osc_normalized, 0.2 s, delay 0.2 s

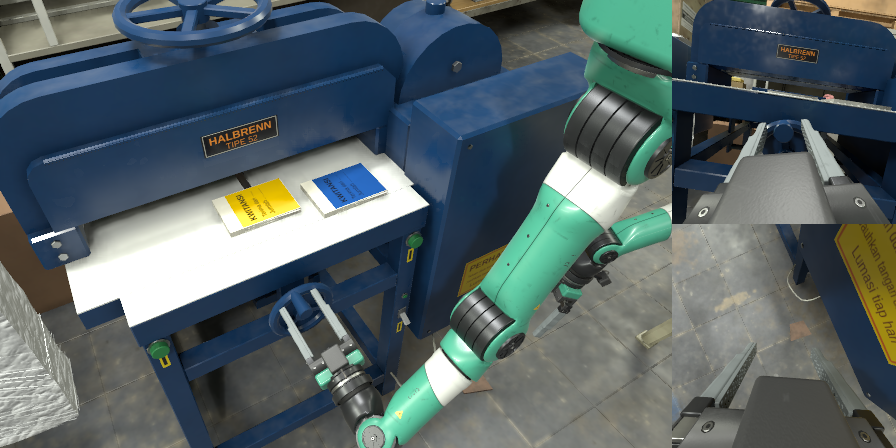R 98 -30 411, 16 27 -95, 82 -58 -3, 80. L 260 485 673, 97 -6 23, -11 -97 24, 50. Base. Camera -209 749 1388, 58 -42 -70, -58 -81 0

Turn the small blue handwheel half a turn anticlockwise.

[0.000, 0.000, 0.000, 0.000, 0.000, 0.000, -1.00, -0.108, -0.003, -0.017, 0.000, 0.000, 0.000, -0.24, 0.000, 0.000, 0.000]
